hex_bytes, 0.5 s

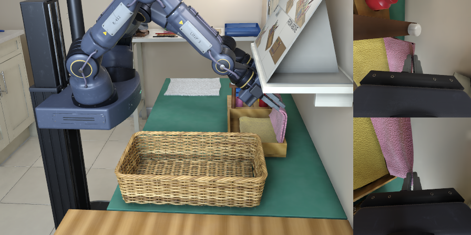R 302 454 1145, 77 63 -10, 63 -77 -7, 5. L 325 455 1326, 77 63 -10, 63 -77 -8, 5. Base. Camera 611, -1 39 92, 100 4 0

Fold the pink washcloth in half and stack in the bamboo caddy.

8068D87DB5D180A811F028038F27D15E08097F2EFA800800800
